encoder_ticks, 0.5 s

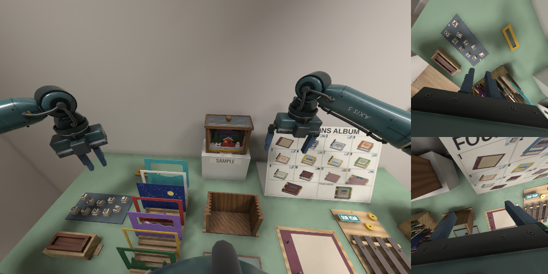R joints 83 41 -74 88 -96 102 -134, 517 -219 251, 0 0 -100, 0 -100 0, 110. L joints 98 77 -96 110 -87 91 70, 401 377 235, -1 -1 -100, 61 -79 1, 24. Torso joints 490. Base. Camera 115 9 591, 79 8 -61, 10 -99 0
2993,2509,1211,3044,957,3204,519,110,3162,2922,958,3298,1060,3085,2849,24,490,0,0,2048

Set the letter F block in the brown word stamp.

2992,2509,1211,3044,956,3203,519,110,3076,2941,918,3262,1001,2972,3289,24,491,0,0,2048
